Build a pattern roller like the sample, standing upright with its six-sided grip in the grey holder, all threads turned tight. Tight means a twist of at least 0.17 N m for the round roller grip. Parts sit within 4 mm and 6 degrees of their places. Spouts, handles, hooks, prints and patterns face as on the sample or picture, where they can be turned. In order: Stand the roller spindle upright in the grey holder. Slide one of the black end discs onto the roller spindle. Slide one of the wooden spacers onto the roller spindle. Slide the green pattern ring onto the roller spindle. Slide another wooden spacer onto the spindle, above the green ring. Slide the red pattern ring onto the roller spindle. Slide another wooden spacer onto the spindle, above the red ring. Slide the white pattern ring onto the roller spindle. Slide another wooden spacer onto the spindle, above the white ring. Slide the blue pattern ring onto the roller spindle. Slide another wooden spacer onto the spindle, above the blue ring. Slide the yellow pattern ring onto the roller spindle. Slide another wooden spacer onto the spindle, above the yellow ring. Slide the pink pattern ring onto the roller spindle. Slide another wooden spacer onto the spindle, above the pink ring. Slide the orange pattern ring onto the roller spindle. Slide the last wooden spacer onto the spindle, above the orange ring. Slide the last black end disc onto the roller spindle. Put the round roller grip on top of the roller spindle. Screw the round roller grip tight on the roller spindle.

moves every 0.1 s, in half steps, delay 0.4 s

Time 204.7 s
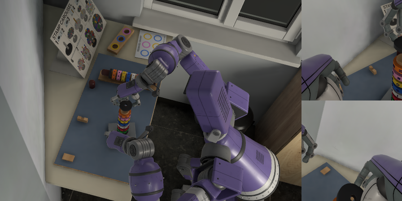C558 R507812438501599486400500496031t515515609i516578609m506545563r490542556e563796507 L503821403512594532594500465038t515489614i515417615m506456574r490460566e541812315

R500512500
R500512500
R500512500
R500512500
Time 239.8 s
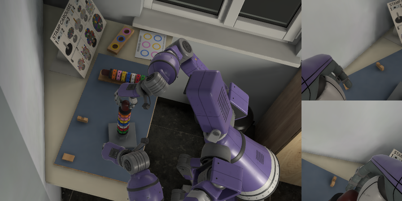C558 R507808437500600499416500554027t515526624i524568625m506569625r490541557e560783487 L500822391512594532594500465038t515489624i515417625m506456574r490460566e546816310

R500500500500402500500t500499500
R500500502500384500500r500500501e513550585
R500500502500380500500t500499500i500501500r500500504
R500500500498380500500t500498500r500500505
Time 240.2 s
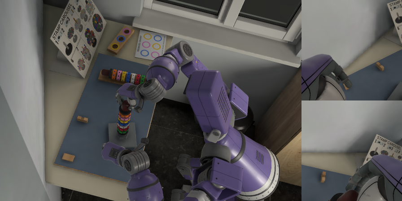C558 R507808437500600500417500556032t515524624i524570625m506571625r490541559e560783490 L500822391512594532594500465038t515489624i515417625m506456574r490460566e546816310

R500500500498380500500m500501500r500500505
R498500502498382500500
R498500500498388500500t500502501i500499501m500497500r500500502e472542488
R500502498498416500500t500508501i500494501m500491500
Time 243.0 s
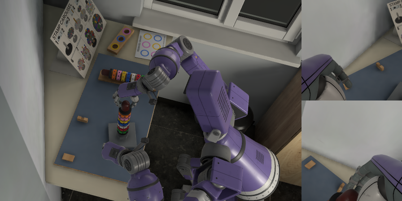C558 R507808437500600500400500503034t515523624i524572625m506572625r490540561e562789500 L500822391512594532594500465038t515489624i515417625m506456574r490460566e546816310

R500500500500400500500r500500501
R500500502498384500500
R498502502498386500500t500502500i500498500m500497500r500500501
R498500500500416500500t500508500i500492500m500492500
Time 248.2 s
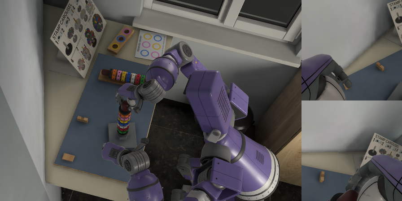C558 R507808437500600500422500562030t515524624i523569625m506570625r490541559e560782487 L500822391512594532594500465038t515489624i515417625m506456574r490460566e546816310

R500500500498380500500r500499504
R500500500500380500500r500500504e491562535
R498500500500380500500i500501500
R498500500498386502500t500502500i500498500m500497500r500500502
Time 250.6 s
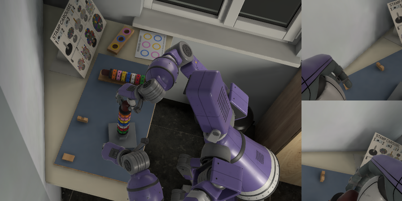C558 R507809437500600500422500562030t515525624i524569625m506570625r490540559e560782487 L500822391512594532594500465038t515489624i515417625m506456574r490460566e546816310

R498500500498380500500t500498500i500501500m500501500r500500505
R498500500498380500500r500500505e489562534
R500500502498380500500r500500504
R500500500498386502500t500502500i500498500m500498500
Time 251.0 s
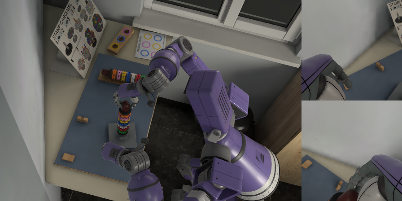C558 R507809438501600501400501490033t515523624i524571625m506571625r490540560e562791502 L500822392512594532594500465038t515489624i515417625m506456574r490460566e546816310

R498502500498414502500t500508500i500493500m500492500
R498500500500448500500t501501500i500501500m500499500
R500500500500478500500t501506499i500499500m500498499r500501499
Rt501512497i499497499m500497498r500500497
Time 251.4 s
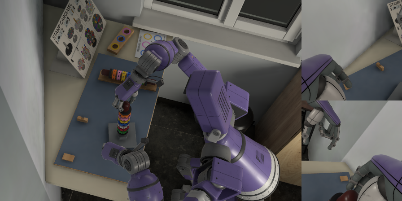C558 R507808438501600500432501426035t515522624i524572625m506572625r490540565e558803505 L500822392512594532594500465038t515489624i515417625m506456574r490460566e546816309

Rt500516496i499493498m500493497
Rt500514497r500500497
R500500498502502500500t500514497i499492499m500492498r500500497
R502500498502512500500
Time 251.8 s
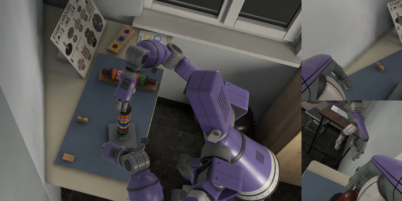C558 R507809437500600499460499408028t516526624i524569625m506570625r490540564e555805502 L500822391512594532594500465038t515489624i515417625m506456574r490460566e546816309

R502500500500528500500t500514496r500500497e515488516
R500500502500564500500i499494498
R500500502500596500500r500501497
R500500498500616500500t501513497
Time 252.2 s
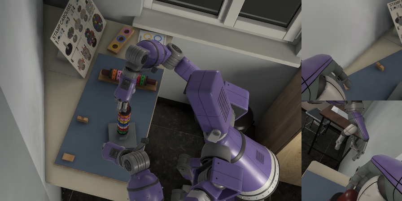C558 R507809437500600500459500409027t515527624i523568625m506569625r490540561e555805502 L500822391512594532594500465038t515489624i515417625m506456574r490460566e546816310

R500500498500620500500t501515496e522438482
R498500498500620500500r500501499
R498500500500618500500
R500500500500620500500t502515496r500501499e494440423
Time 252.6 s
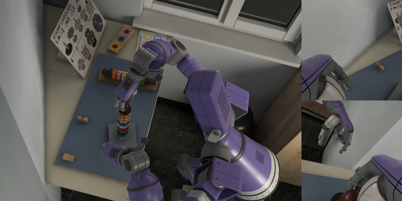C558 R507809438500600500420500439027t514527624i523568625m507569625r490541558e561798506 L500822392512594532594500465038t515489624i515417625m506456574r490460566e546816310

R500500500500616500500t501511497i500495499m500494498
R500500498500586502500t500504499i500498499m500498499
R500500498500548500500t500499500i500501500m500501500r500499501
R500500500500510500500t500499500i499502500m500501500
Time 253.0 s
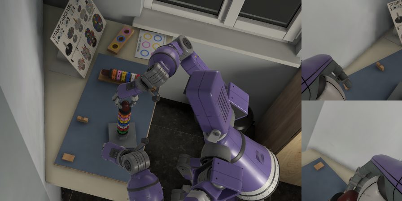C558 R507809438501600500404501528027t514527624i523568625m507569625r490542556e562786495 L500822391512594532594500465038t515489624i515417625m506456574r490460566e546816310

R500500500500480500500t500498500i499502500m500502500e507500516
R500500500500438500500i500502500m500502500
R502500502500404498500
R500502502498382500500t500498500r500500502e510554586
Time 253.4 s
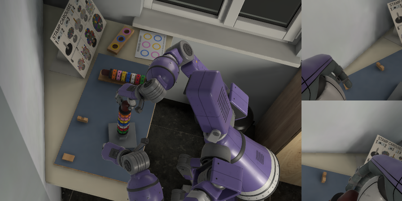C558 R507809437500600500424500565030t514525624i524569625m507570625r490542556e560782486 L500822391512594532594500465038t515489624i515417625m506456574r490460566e546816310

R500500502498378500500r500499505
R500500500498382500500t501498500r500499506
R500500500500382500500r500499506
R498500500498380502500i500501500r500500504e481556514
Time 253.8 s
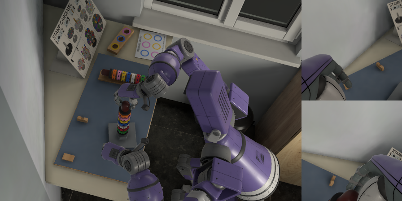C558 R507809437501600500402501521033t514524624i523571625m507572625r490541557e562788498 L500822391512594532594500465038t515489624i515417625m506456574r490460566e546816309

R498500502498386502500t500502500i500499500m500498500r500500503
R500500500498416502500t500508500i500493500m500492500
R500500498500452500500t500501500i500500501m499500500
R500500500500488500500t501506499i500499500m500498499r500500499
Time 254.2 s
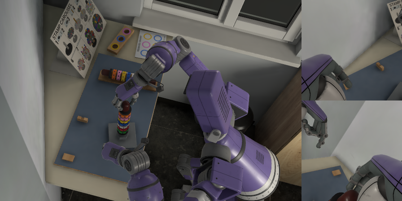C558 R507809437501600501419501441035t515522624i524571625m507573625r490540564e560800506 L500822391512594532594500465038t515489624i515417625m506456574r490460566e546816309

R500500500500520500500t501512497i499497499m500496498r500500497
R500500502502564500500t501516496i499493498m500492498
R502500500502598498500r500500497
R502500498500616500500t501514497i499493499m499491498r500500497e533444507
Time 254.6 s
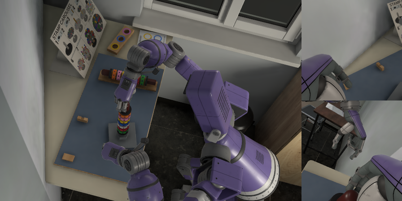C558 R507808437500600500458500409031t515524624i524569625m506570625r490540566e556804503 L500822391512594532594500465038t515489624i515417625m506456574r490460566e546816310

R500500498500618500500r500500497
R498500500500620500500t501515496r500500497e501450459
R498500500500618500500r500501497
R498500498500618500500
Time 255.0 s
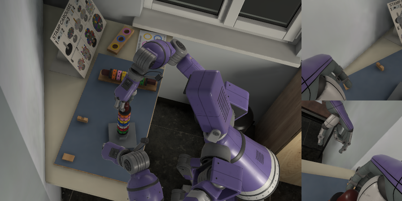C558 R507809438501600500420501439027t515527624i523568625m506569625r490540563e561798506 L500822391512594532594500465038t515489624i515417625m506456574r490460566e546816310

R500500498500616500500t501512497i500495499m500494498e494444415
R500500500500586500500t500504499i500498499m500498499r500499501
R502500500502550500500t500499500i500501500m500501500
R500500500500510500500t500499500m500501500
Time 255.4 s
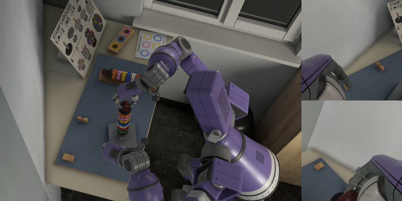C558 R507809438501600500402501518026t515527624i523568625m506568625r490541559e560787495 L500822391512594532594500465038t515489624i515417625m506456574r490460566e546816310

R500500500500478500500t500498500i500502500m500502500
R500500500500438500500t500498500i500503500m500502500
R500500500500402500500t500498500m500502500e514534577
R502502502500386500500t500498500i500501500r500500501
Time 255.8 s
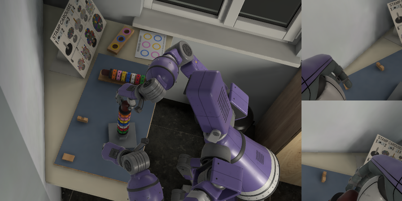C558 R507809437500600500424500565029t515525624i523569625m506570625r490540559e560782486 L500822391512594532594500465038t515489624i515417625m506456574r490460566e546816310

R502500502498382500500r500500504
R500500500498382500500r500500505
R498500500498382500500t500499500r500500505e491558533
R498500502500382500500
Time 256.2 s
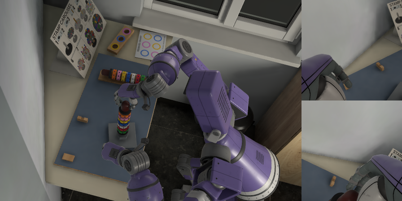C558 R507809437500600500402500520034t515523624i523572625m506572625r490540559e561789499 L500822391512594532594500465038t515489624i515417625m506456574r490460566e546816310

R500500502500386500500t500502500i500498500m501497500
R500502500498414500500t500508500i500492500m501492500
R498502498498448500500t500502500i500499500m500499500
R500500500500476500500t501507499i500498500m500498499r500501499
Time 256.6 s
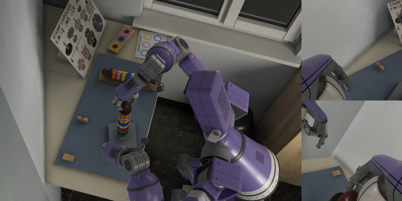C558 R507809438500600500425501433035t515522624i523572625m506572625r490540565e559800506 L500822391512594532594500465038t515489624i515417625m506456574r490460566e546816310

Rt501513497i499496499m500496498r500500497
Rt501516496i499493498m500493497
Ri499493498m500492497r500500497
R500500498500502500500t500515496i499491498m499491497r500500497
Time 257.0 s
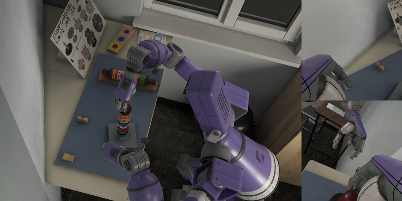C558 R507809437500600499459500409030t515524624i524569625m506569626r490540565e555805502 L500822391512594532594500465038t515489624i515417625m506456574r490460566e546816310

R500500498500512500500
R500500500500526500500r500500497
R500500502500544500500
R500500500500560500500e526476522
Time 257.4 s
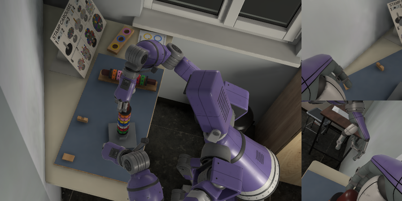C558 R507809438501600500460500408027t516527624i523568625m506569625r490540562e555805502 L500822391512594532594500465038t515489624i515417625m506456574r490460566e546816310

R500500500500566500500t502516496r500501498
R500500500500566500500
R500500500500566500500
R500500500500568500500t503516496r500501499
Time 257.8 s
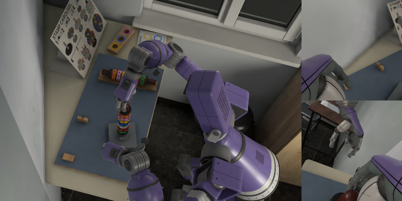C558 R507809438501600500441500419027t514527624i523568625m506569625r490540559e558803505 L500822391512594532594500465038t515489624i515417625m506456574r490460566e546816310

R500500500500568500500
R500500498500568500500
R500500498502568500500r500501499e505458468
R500500500502568500500
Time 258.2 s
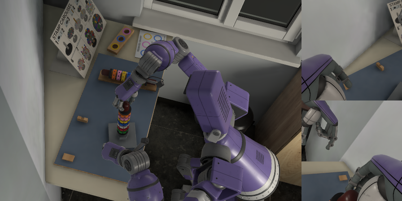C558 R507809438501600500410500455027t514527624i523568625m506569625r490541557e561796505 L500822391512594532594500465038t515489624i515417625m506456574r490460566e546816310

R500500500500566500500
R500500500500568500500
R498500500500568500500
R500500498500566500500t501512497i499494499m500494499e493474447
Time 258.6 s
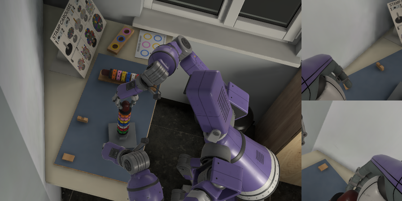C558 R507809437500600500400500502027t515526624i523568625m506568625r490542556e562789499 L500822391512594532594500465038t515489624i515417625m506456574r490460566e546816310

R500500498500552500500t500504499i500498499m500498499
R500500500502534500500t500499500i500501500m500501500
R500500502500506500500t500499500i500501500
R500500500500478500500t500498500i500502500m500502500
